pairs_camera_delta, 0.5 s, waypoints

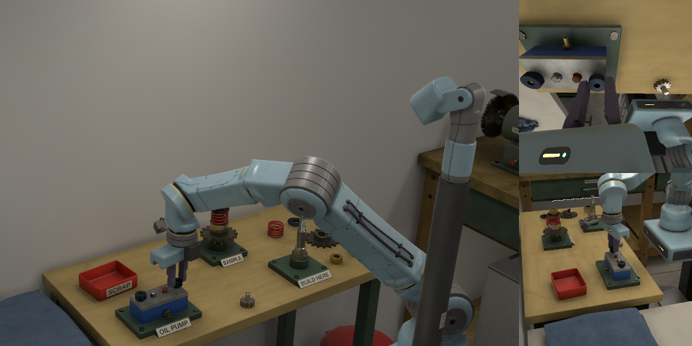R -176 231 1814, -7 92 39, 63 -26 73, 23. Base. Camera 1029, 6 -92 -40

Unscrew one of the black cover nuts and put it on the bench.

position x=-10 y=-1 z=+2 rotation rx=+3.8 ry=-46.7 rz=-19.8 grip=-23
